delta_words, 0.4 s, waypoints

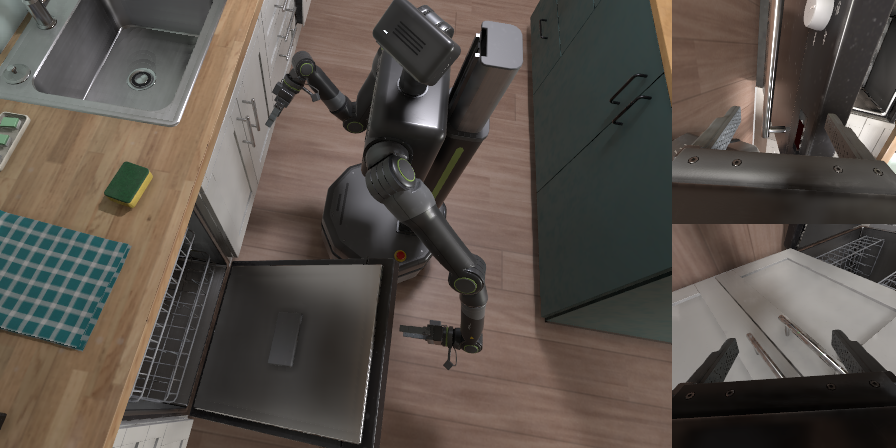R -156 1173 905, -50 75 -44, -13 -56 -81, 110. L 299 1384 222, -94 30 17, -30 -95 0, 99. Camera 1795, 5 92 40, 100 -5 0

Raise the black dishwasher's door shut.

R right 0 tipaway 0 L left 71 down 62 away 27 tipnear 3 ccw 12 tipleft 7 close 53
